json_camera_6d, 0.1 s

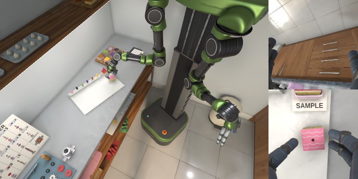R -213 -130 1409, -12 47 87, 67 -61 42, 55, tips 0 -37 145, 12 35 147, -12 35 147. L 557 282 896, 11 87 48, 84 -34 42, 126, tips 0 75 145, 12 -74 147, -12 -74 147. Base. Camera 1119, -3 -59 -81
{"right": {"position": [-0.213, -0.130, 1.409], "rotation": [-0.736, -0.635, 0.237, 0.666, -0.614, 0.423], "gripper": 0.055, "thumb": [0.000, -0.037, 0.145], "index": [0.012, 0.035, 0.147], "middle": [-0.012, 0.035, 0.147]}, "left": {"position": [0.557, 0.282, 0.896], "rotation": [-0.525, -0.362, 0.770, 0.844, -0.338, 0.416], "gripper": 0.126, "thumb": [0.000, 0.075, 0.145], "index": [0.012, -0.074, 0.147], "middle": [-0.012, -0.074, 0.147]}, "base": [0.000, 0.000, 0.000]}

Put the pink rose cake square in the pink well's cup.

{"right": {"position": [-0.212, -0.120, 1.421], "rotation": [-0.735, -0.635, 0.237, 0.666, -0.614, 0.424], "gripper": 0.046, "thumb": [0.000, -0.030, 0.145], "index": [0.012, 0.031, 0.147], "middle": [-0.012, 0.031, 0.147]}, "left": {"position": [0.557, 0.282, 0.896], "rotation": [-0.525, -0.362, 0.770, 0.844, -0.338, 0.416], "gripper": 0.126, "thumb": [0.000, 0.075, 0.145], "index": [0.012, -0.074, 0.147], "middle": [-0.012, -0.074, 0.147]}, "base": [0.000, 0.000, 0.000]}
